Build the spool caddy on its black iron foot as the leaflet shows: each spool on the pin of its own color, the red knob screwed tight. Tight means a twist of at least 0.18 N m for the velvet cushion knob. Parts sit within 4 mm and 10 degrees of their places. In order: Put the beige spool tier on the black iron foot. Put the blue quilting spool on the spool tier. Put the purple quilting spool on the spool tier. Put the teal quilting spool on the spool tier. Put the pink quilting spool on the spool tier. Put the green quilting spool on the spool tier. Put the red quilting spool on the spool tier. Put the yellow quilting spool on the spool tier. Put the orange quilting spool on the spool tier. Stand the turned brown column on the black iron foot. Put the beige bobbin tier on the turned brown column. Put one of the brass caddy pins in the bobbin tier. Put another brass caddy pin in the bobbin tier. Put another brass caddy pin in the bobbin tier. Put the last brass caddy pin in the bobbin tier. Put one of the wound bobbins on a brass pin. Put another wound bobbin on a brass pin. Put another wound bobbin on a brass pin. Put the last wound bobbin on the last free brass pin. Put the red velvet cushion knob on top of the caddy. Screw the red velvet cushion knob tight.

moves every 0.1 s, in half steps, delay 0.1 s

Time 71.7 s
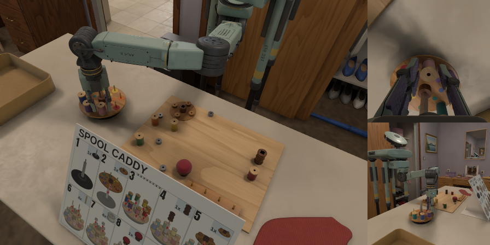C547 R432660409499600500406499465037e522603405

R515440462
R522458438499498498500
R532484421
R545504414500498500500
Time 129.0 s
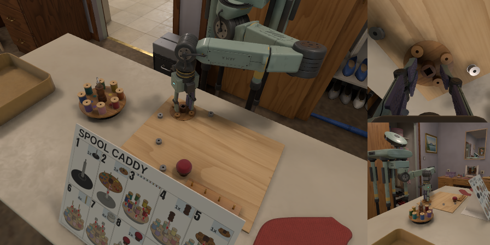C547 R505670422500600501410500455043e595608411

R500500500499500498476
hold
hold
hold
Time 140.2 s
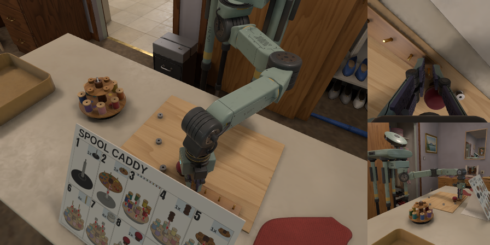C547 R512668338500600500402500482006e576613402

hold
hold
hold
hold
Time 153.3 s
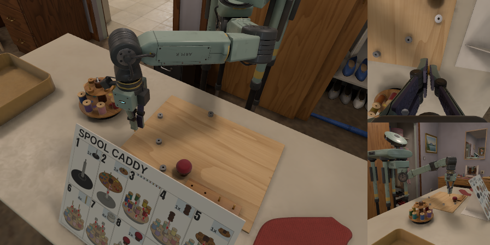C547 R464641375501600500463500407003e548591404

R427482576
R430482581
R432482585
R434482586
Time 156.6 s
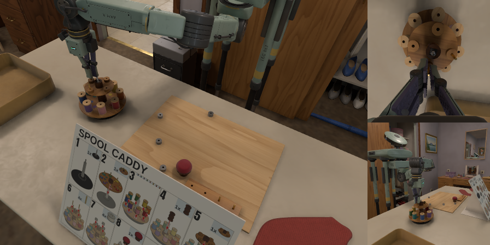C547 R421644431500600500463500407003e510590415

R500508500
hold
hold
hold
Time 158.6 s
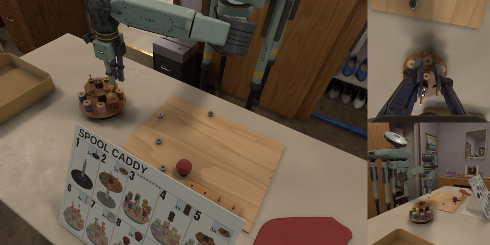C547 R452636412499600500463500407020e541589405

R588518440
R586520439
R584520438
R581520435
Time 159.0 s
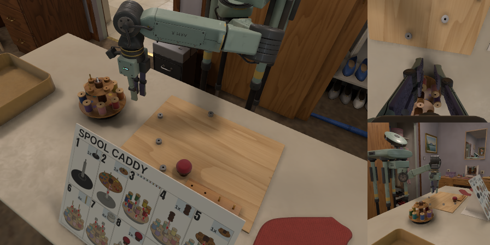C547 R473641397499600501463500407020e560593404

R580518433e570506509
R580520429499500498500e565502513
R575518430
R574520428
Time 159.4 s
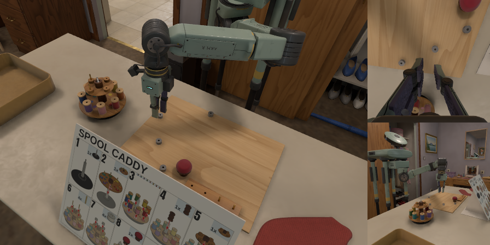C547 R488645384499600500463500407020e575595406

R572520425
R569518421
R567518421
R567520421
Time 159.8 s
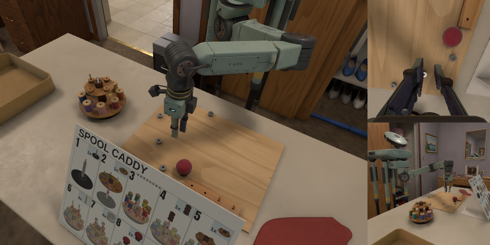C547 R503649367499600501463500407020e583600407

R566520417
R563518416
R561520417
R560520416
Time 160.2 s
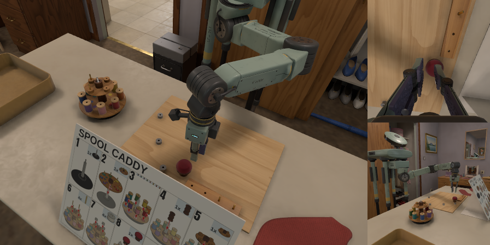C547 R517653350499600501463501407020e586604407

R559522417
R557524421
R551528430
R540528445
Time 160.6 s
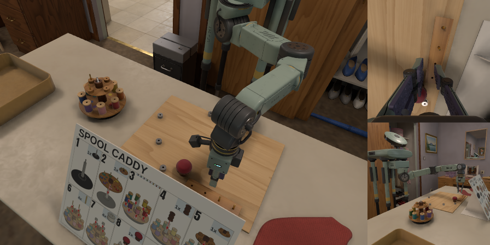C547 R530658333499600501463501407020e583607405

R523526467
R510522483
hold
R499504498
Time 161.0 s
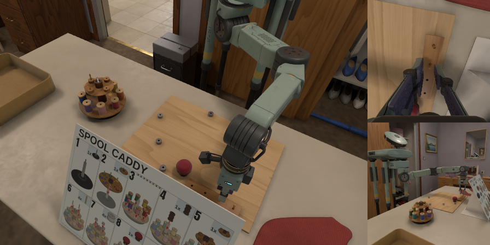C547 R533663328499600501463500407020e581610404

hold
hold
R499512498
R499522496
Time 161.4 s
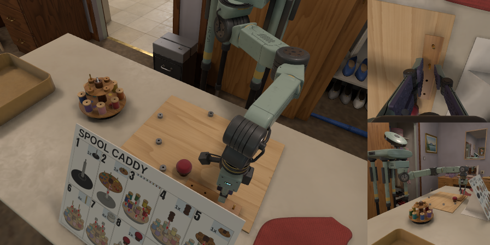C547 R533664328500600500463500407020e581610404

R498526497
R499520498
R498512501
hold
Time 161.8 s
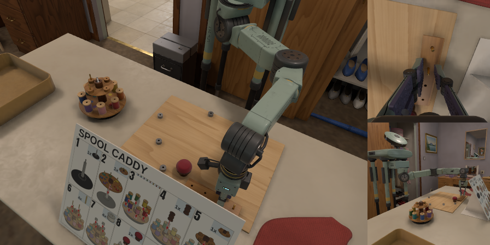C547 R533668328500600500463500407020e581612404

hold
R500500500500502500480
hold
hold
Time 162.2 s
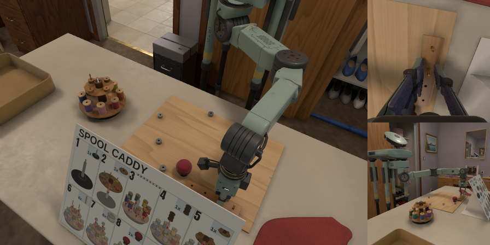C547 R533668328500600500462500407015e581613404

hold
hold
hold
hold
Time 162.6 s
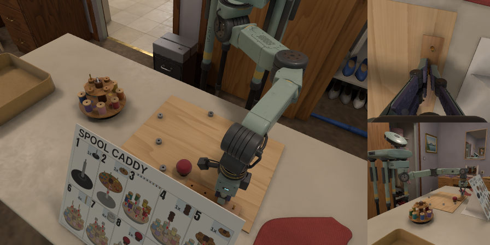C547 R533668328500600500462500407004e581613404

hold
hold
hold
R500480500
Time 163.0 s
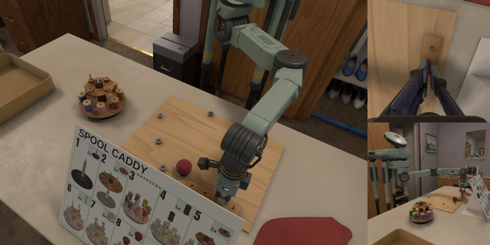C547 R533668328500600500462500407003e581613404

R497460507
R480448531
R463452555
R450460575
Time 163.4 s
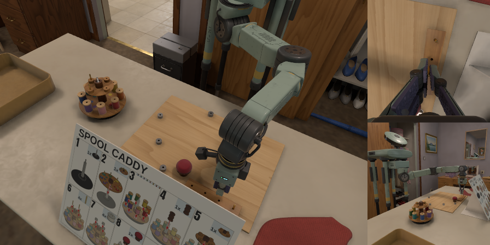C547 R529659334500600499462499407003e583607406

R444468584
R443474589
R440478592
R437480591
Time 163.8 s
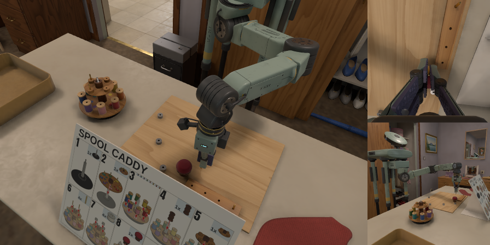C547 R516653352500600499462499408003e587603408

R436482589
R433480589
R432480587
R430480581
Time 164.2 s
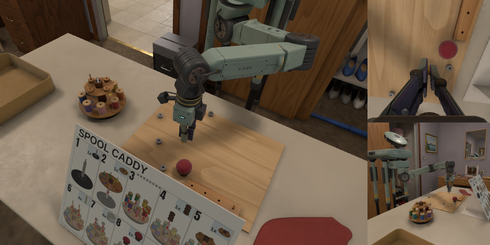C547 R502649371500600499462499407003e584599408

R425480580
R422480577
R418480575
R418480571500502500500
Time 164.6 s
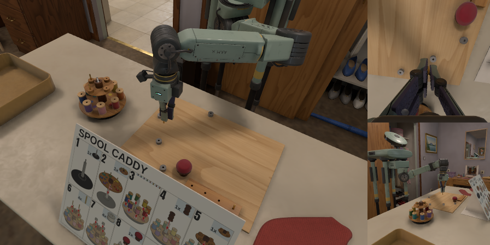C547 R486644388500600500462500407003e574594406

R415480567
R413480567
R410480564
R410482559
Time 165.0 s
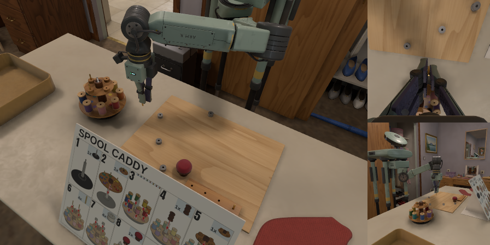C547 R467640402500600500461500408003e556590405

R408482558
R411484558
R414488556
R423494550
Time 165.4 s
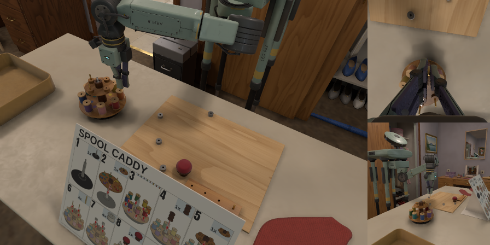C547 R447636414501600500461500408003e536587407

R436500541
R459510524
R479516512
R493512505
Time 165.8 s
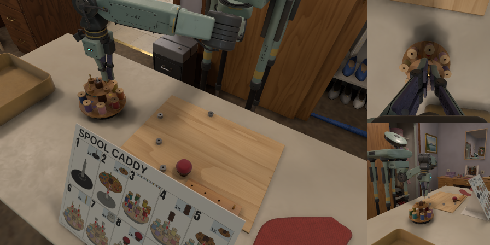C547 R437639420500600500461500408003e527588409

hold
R500500500
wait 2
R498504501
R498508501
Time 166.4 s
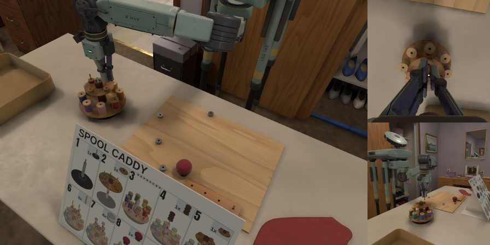C547 R437639420500600500461500408003e526588409

R498510501
R500508500
R500508500
R500508500
